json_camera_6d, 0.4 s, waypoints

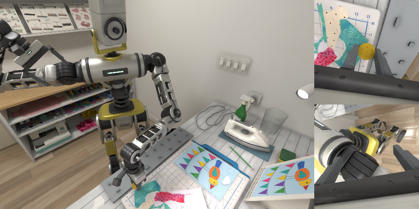R -426 -134 634, 52 56 65, -53 80 -27, 110. L -96 358 675, 1 84 54, -65 -40 64, 35. Base. Camera 1489, -2 -84 -54
{"right": {"position": [-0.426, -0.134, 0.634], "rotation": [0.674, 0.203, -0.710, -0.529, 0.804, -0.272], "gripper": 0.110}, "left": {"position": [-0.096, 0.358, 0.675], "rotation": [-0.756, 0.360, -0.546, -0.654, -0.400, 0.642], "gripper": 0.035}, "base": [0.000, 0.000, 0.000]}

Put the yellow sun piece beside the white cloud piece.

{"right": {"position": [-0.427, -0.134, 0.634], "rotation": [0.675, 0.203, -0.710, -0.529, 0.803, -0.273], "gripper": 0.110}, "left": {"position": [0.050, 0.342, 0.696], "rotation": [-0.757, 0.363, -0.543, -0.653, -0.401, 0.642], "gripper": 0.025}, "base": [0.000, 0.000, 0.000]}
